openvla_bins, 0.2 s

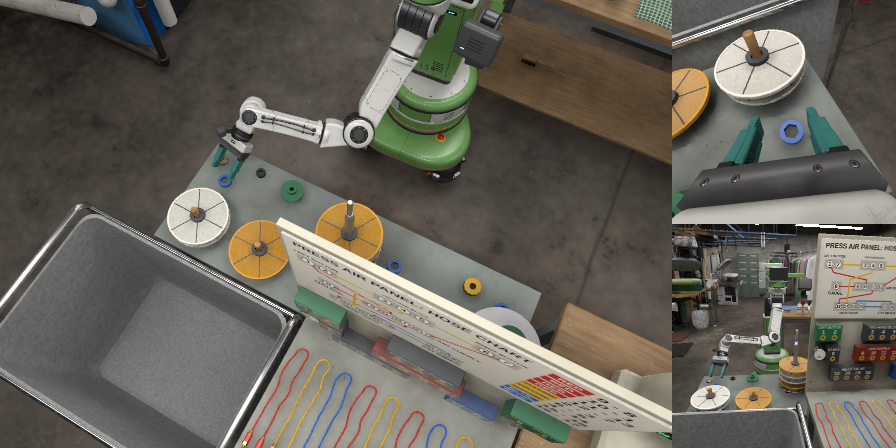R -371 -181 1658, -49 79 35, -77 -59 25, 62. Base. Camera 1548, -1 -37 -93

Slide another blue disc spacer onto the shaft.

121 130 136 128 129 130 167 128 128 128
